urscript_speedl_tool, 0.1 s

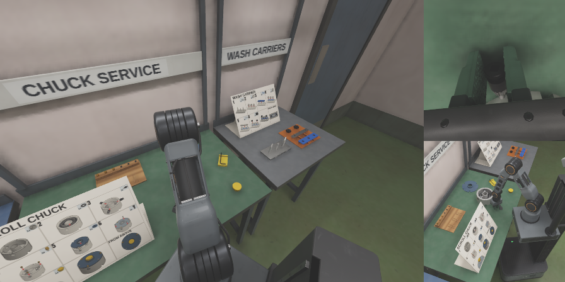R -118 749 424, 1 100 0, -99 1 10, 21. Base. Head -59 41. Camera 765, 0 65 76, 100 0 0

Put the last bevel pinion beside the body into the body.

speedl(in_tool([0.015, -0.002, -0.039, 0.00, 0.00, 0.00]), a=5)
rq_move(255)
set_base([0.000, 0.000, 0.00])
set_head([0.00, 0.00])
